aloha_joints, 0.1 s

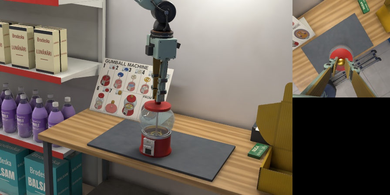R joints -38 60 66 0 54 168, 812 613 270, 0 0 -100, 77 -64 0, 29. Torso joints 291. Camera 1446 -760 789, -42 84 -33, 89 46 4
[-0.664, 1.048, 1.144, 0.000, 0.951, 2.932, 0.16, 0.291]

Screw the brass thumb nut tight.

[-0.664, 1.047, 1.144, 0.000, 0.950, 2.931, 0.25, 0.291]
